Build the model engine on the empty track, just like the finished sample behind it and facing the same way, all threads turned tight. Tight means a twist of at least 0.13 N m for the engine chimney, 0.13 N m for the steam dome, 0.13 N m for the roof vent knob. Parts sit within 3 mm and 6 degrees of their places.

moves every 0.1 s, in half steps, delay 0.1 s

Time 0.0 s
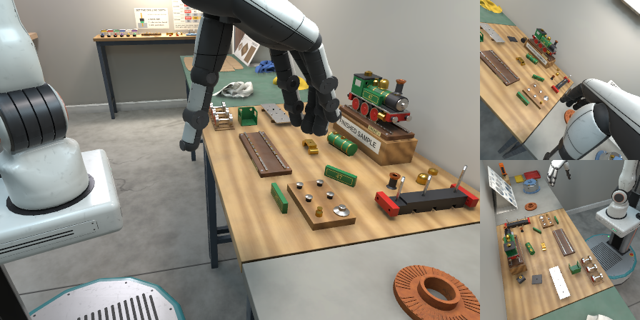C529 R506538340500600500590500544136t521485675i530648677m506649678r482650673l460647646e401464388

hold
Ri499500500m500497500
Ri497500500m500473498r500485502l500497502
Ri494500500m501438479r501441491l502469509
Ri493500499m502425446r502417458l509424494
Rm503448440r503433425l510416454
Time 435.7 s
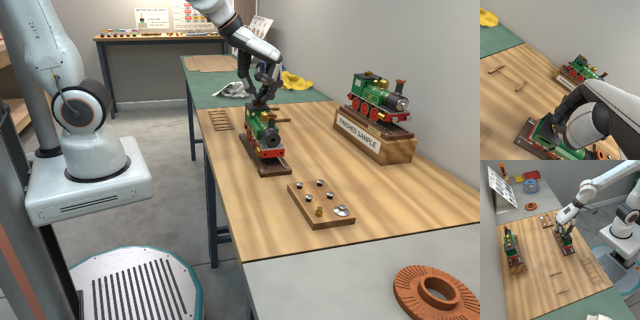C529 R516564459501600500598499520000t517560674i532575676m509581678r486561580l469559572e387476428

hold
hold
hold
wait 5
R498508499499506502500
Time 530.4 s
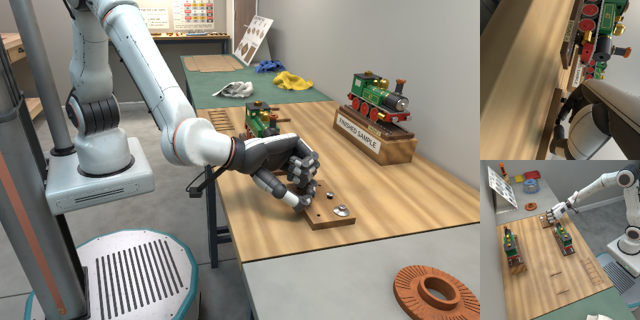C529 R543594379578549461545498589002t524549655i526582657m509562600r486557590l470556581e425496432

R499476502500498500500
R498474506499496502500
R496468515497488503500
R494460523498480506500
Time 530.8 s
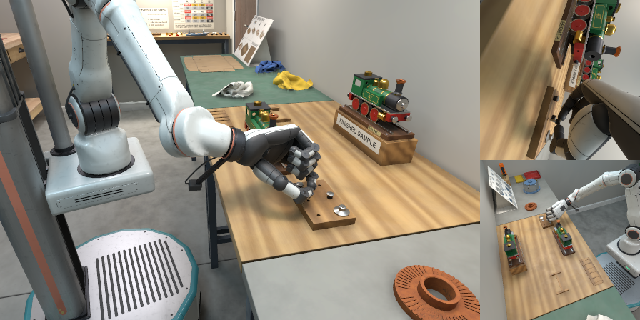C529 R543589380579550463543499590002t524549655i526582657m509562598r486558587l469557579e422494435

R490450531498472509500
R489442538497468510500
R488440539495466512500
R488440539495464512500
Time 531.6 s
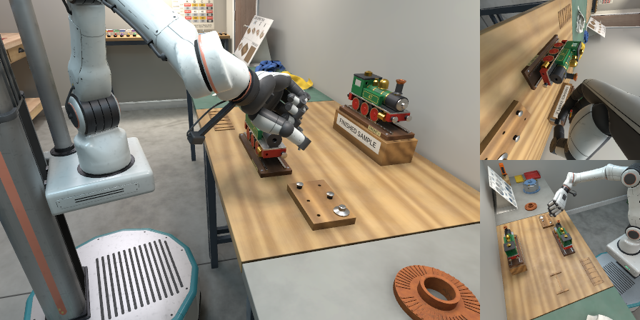C529 R539567396580559495500509600001t524549655i526582657m509562598r486558587l469557579e421493437

R469462550496464515500
R456476552494466513500
R451486556493466515500
R451492556492466516500
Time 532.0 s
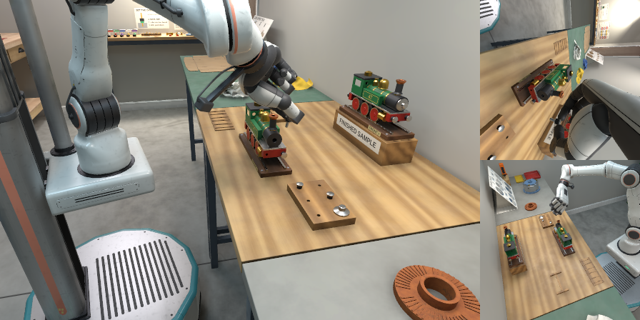C529 R530559409572568513470513595001t524549655i526582657m509562598r486558587l469557579e422493439

R461496553490468518500
R473498551487468518500
R483500548486468520500
R487498547485470518500
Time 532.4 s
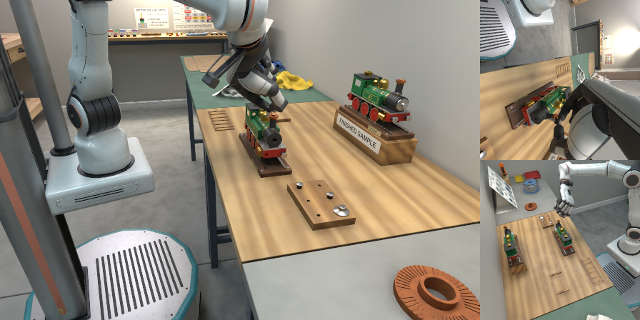C529 R522559420559578521448517583001t524549655i526582657m509562598r486558587l469557579e423493442

R491498548485470518500
R491498548485468518500
R491500548483470517500
R492498550482472516500
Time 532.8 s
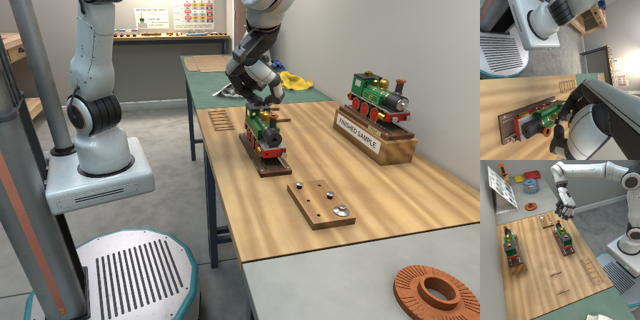C529 R519559428546586523431518570001t524549655i526582657m509562598r486558587l469557579e426493444

R490498552479472516500
R490500552477474515500
R490500552477474512500
R488500552477474512500
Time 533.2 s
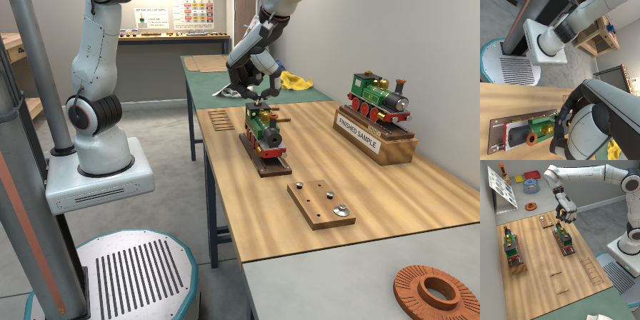C529 R517559439532593516416520551001t524549655i526582657m509562598r486558587l469557579e429494449

R488500552477476512500
R489500554474478509500
R488500555472478508500
R485500555471478507500
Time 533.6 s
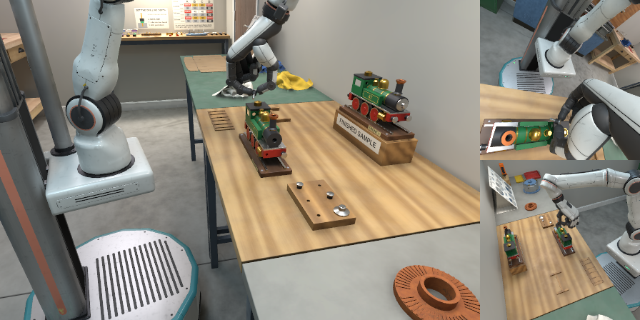C529 R514560449523597503407521530001t524549655i526582657m509562598r486558587l469557579e430493456

R484500554471480504500
R484500557469480503500
R487504557470482501500
R494512557470482501500
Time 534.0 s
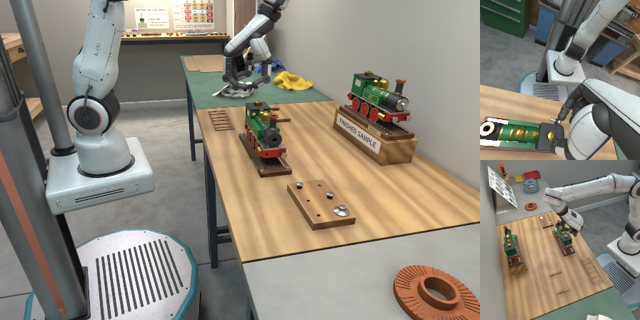C529 R511560461521596483403522509001t524549655i526582657m509562598r486558587l469557579e429493463

R508526559470482498500
R523544563470482496500
R531562557473484495500
R531582547478488495500
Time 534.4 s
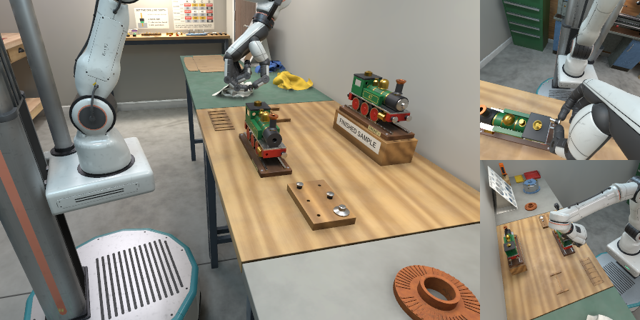C529 R513565473525590464403523491001t524549655i526582657m509562598r486558587l469557579e432495471

R524590531488492495500
R510590513495496496500
R501574498
R501550490
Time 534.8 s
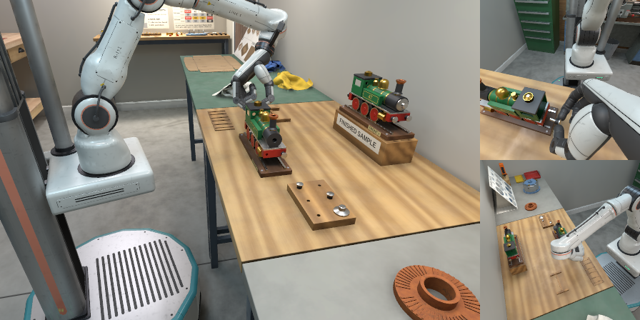C529 R519584480530584454405524482001t524549655i526582657m509562598r486558587l469557579e440500479

R502528486
R500510484
R500500487
hold
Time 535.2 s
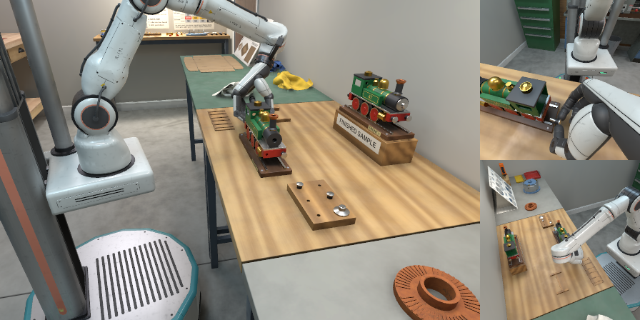C529 R519592478530584455405525482001t524549655i526582657m509562598r486558587l469557579e441501478

hold
hold
hold
R498498496
hold
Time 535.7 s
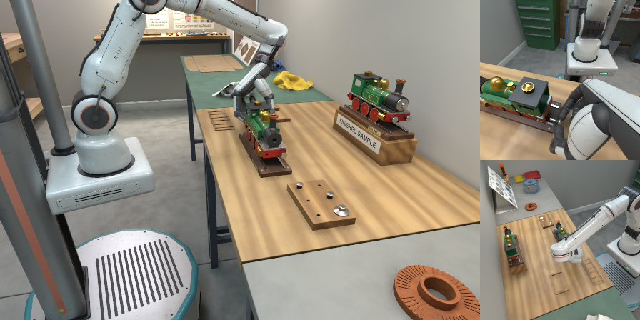C529 R520592477530584456405525482001t524549655i526582657m509562598r486558587l469557579e441501478

hold
hold
R497498497500498500500
R497498497500496500500
R497498497498496499500
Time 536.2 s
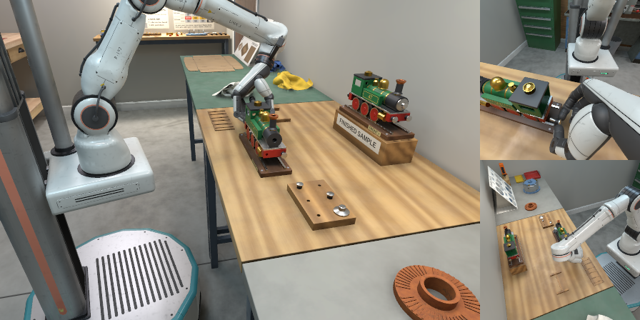C529 R519592476531584456405525481001t524549655i526582657m509562598r486558587l469557579e441500478

R498498499498496499500
R498498499
R497498497497496500500
Ri500498499m500500499r500501499l501500499
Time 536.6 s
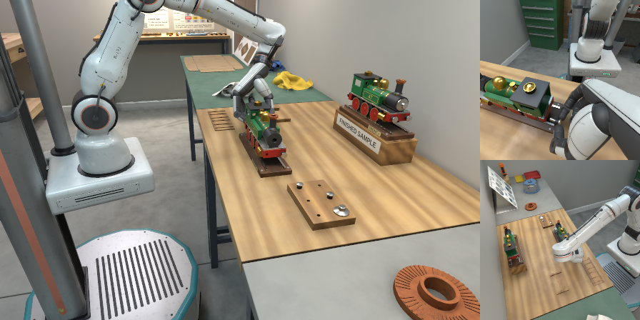C529 R519591476532584456406525478001t524549655i526582657m509562598r486558587l469557579e440500478

R497500500498496499500
R497500500498496499500
R496498499498496499500
hold
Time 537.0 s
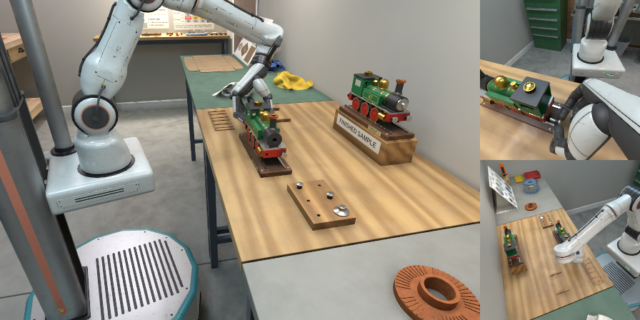C529 R519592476534583455407525475001t524549655i526582657m509562597r486559586l470557578e439499478

R498498496500496500500
R499498494499496502500
R498498493
R499498492498500499500
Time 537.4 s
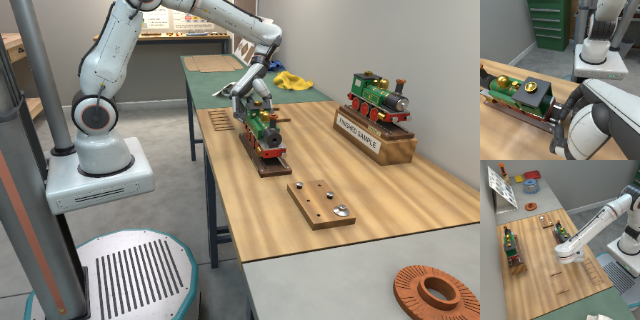C529 R519591476535583456407524472001t524549655i526582657m509562597r486559586l470557578e438499478

R501498490
R501498490
R501498490
hold
